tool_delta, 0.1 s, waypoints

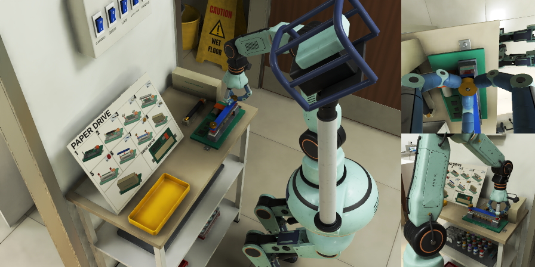R 128 1193 1322, 0 100 0, 38 0 -92, 21, tips 0 -20 131, 16 9 131, -16 8 131. Base. Camera 1272, 0 72 69, 100 0 0

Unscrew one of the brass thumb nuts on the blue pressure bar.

R500500499501500561512t500493501i506503501m494504500 B500500500
